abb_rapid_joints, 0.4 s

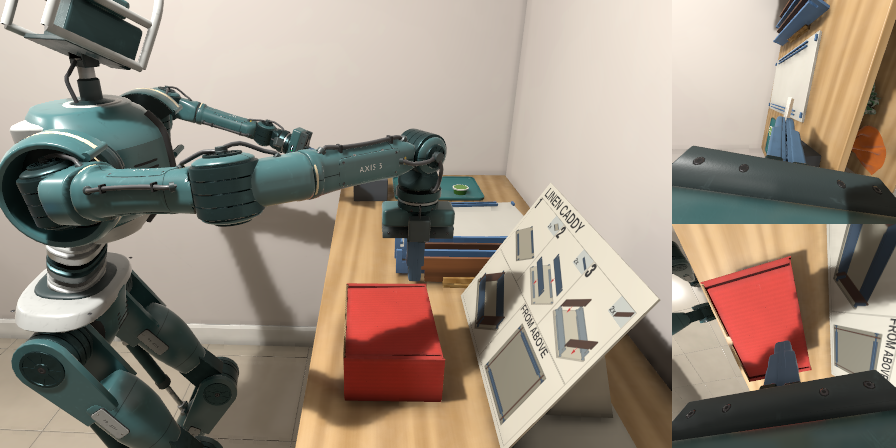R joints 100 28 -100 59 100 -90 -55, 599 -228 173, 0 -1 -100, 100 -9 0, 0. L joints 84 103 -103 105 -10 17 5, 469 475 166, 88 -33 -34, -34 5 -94, 0. Torso joints 358. Base. Camera 444 -963 587, 3 92 -40, 100 -4 -2
T_ROB_R: MoveAbsJ [100.0,28.2,-100.3,58.7,100.1,-90.2,-54.9], vmax, fine, tool0;
T_ROB_R: g_MoveTo 0.0;
T_ROB_L: MoveAbsJ [84.4,102.6,-103.3,104.6,-10.3,17.1,4.8], vmax, fine, tool0;
T_ROB_L: g_MoveTo 0.1;
Set_torso [357.6];
Set_base [0.0,0.0,0.0];

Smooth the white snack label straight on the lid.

T_ROB_R: g_MoveTo 0.4;
T_ROB_L: MoveAbsJ [71.0,98.4,-92.2,120.9,-13.1,-2.7,9.5], vmax, fine, tool0;
T_ROB_L: g_MoveTo 0.0;
Set_base [0.0,-0.2,0.0];
